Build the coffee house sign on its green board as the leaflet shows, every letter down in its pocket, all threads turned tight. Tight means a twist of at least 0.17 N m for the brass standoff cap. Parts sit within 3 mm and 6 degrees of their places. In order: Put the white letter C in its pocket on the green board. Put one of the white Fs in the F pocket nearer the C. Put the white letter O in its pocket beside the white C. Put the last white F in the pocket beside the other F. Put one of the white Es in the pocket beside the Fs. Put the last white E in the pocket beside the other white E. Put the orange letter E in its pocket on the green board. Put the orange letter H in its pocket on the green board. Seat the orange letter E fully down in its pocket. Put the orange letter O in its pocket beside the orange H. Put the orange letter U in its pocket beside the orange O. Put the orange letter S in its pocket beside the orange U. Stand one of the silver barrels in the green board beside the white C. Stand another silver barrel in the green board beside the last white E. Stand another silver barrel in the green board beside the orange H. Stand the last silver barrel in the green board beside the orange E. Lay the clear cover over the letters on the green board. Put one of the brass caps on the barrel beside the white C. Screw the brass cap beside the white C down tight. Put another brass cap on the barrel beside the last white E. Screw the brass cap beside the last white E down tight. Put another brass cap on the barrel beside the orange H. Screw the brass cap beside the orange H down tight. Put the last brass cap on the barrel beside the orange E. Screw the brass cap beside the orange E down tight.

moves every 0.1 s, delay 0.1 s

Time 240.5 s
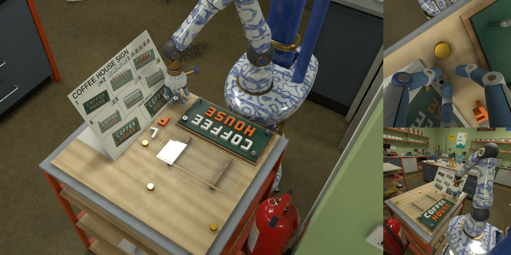C551 R489792523506600497496497400025t500481647i520512647m483510647e543676547

Rt500503500m503498500
Rt500504500m504497500
Rt500505499m505496499
Rm505495498
R500500500t500504498m505494497
Rt500504497m504494496
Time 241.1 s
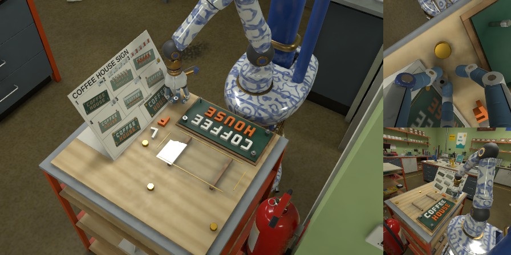C551 R489792523506600497496497400023t500483647i520512647m485510648e543676548

hold
hold
hold
R501490500
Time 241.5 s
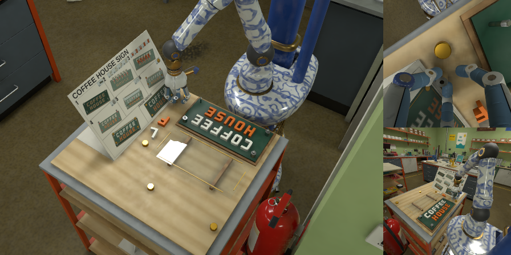C551 R489792523506600497496497400023t500483646i520512647m485509646e543676548

R506480499500499501500
R521475497500494501500
R537476494500489501500
R546480492500486500500
